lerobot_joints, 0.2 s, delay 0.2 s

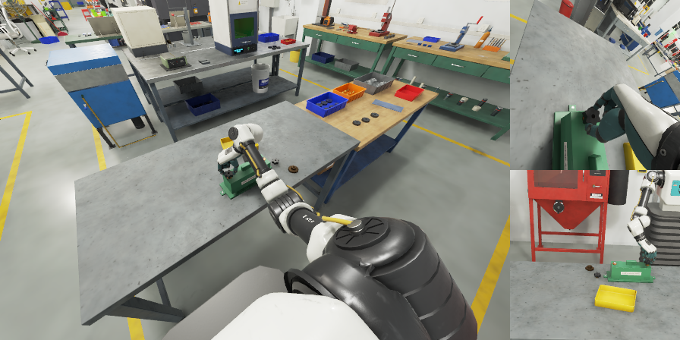R joints 33 16 80 47 -93 -53, 551 -258 119, 0 0 -100, 53 85 0, 15, tips 15 26 124, 16 68 125, 7 44 66, -10 40 59, -21 40 53. Torso joints 457. Base. Head -36 47. Camera 56 -50 709, 55 -39 -74, -58 -81 0
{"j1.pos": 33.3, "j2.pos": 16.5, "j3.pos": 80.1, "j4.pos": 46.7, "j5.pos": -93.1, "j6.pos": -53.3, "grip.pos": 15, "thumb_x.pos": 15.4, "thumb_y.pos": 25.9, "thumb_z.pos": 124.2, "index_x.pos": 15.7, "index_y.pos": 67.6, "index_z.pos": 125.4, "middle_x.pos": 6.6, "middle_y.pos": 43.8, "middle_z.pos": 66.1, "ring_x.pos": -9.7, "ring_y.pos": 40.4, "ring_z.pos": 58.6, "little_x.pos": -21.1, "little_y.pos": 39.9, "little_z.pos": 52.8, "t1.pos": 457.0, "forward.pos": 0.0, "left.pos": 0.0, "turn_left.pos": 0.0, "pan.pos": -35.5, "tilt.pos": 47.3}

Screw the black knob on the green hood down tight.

{"j1.pos": 26.5, "j2.pos": 14.2, "j3.pos": 90.1, "j4.pos": 34.5, "j5.pos": -85.2, "j6.pos": -31.4, "grip.pos": 1, "thumb_x.pos": 17.9, "thumb_y.pos": 45.0, "thumb_z.pos": 118.1, "index_x.pos": 18.3, "index_y.pos": 48.1, "index_z.pos": 119.2, "middle_x.pos": 6.6, "middle_y.pos": 44.8, "middle_z.pos": 62.3, "ring_x.pos": -9.7, "ring_y.pos": 41.5, "ring_z.pos": 56.6, "little_x.pos": -21.1, "little_y.pos": 40.9, "little_z.pos": 51.5, "t1.pos": 457.0, "forward.pos": -0.1, "left.pos": 0.1, "turn_left.pos": 0.0, "pan.pos": -35.5, "tilt.pos": 47.3}
